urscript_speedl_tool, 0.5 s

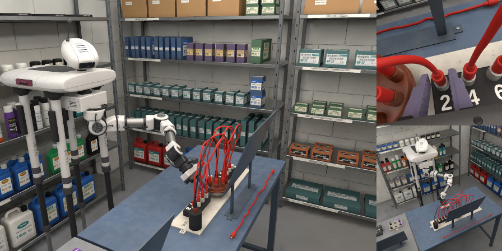R 72 754 1318, 65 67 -36, -48 0 -88, 27. Base. Camera 835, 0 31 95, 100 1 0

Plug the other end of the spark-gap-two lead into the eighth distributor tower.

speedl(in_tool([-0.004, 0.000, -0.072, 0.00, 0.00, 0.00]), a=5)
rq_move(193)
set_base([0.000, 0.000, 0.000])
